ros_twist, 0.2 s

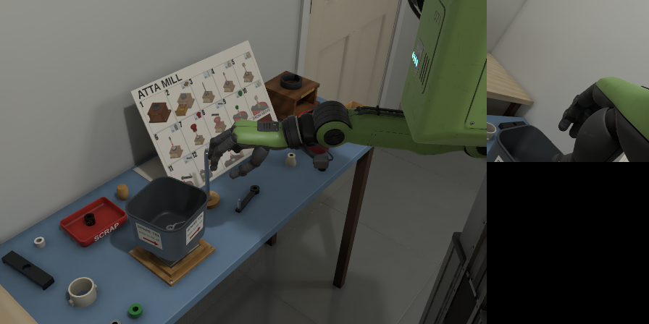R 397 -173 257, 57 2 -82, 82 3 57, 29, tips 15 25 124, 24 69 126, 6 69 125, -10 41 66. Base. Camera 319 590 861, 4 -79 -61, -100 -7 2

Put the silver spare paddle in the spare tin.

finished: true
